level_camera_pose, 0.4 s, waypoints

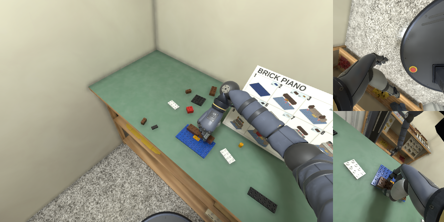R 183 608 356, 0 100 -1, -69 -1 -73, 14, tips 15 27 124, 15 67 125, 6 45 62, -10 43 56, -22 41 51. L -269 985 -106, 24 66 -71, 47 -72 -51, 96, tips 15 12 123, 21 -106 124, 4 -106 125, -13 -107 122, -28 -104 102. Base. Head -2 51. Camera 1445, 0 77 64, 100 0 0
R546652339500600499431499427014t500500500i500500500m500500500r500500500l500500500 L433746224524566429547428449096t500500500i500500500m500500500r500500500l500500500 B500500500 E500500

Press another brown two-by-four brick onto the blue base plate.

R545653339500600500431500427000t505538483i506463483m500499501r500499500 L433746224523566428547428449096
